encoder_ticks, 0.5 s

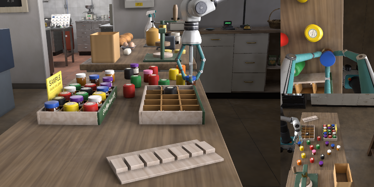R joints 58 89 -83 107 81 -66 -130, 397 -575 49, 0 0 -100, -87 49 0, 39, tips 0 -25 199, 23 13 199, -22 14 200. Torso joints 462. Base. Camera 404 735 351, 15 -95 -27, -99 -15 -3
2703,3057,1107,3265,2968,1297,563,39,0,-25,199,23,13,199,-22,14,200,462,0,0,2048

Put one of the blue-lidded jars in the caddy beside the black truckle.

2748,3091,1179,3354,3002,1183,899,24,0,-5,192,-3,-1,189,4,-2,189,462,0,0,2048
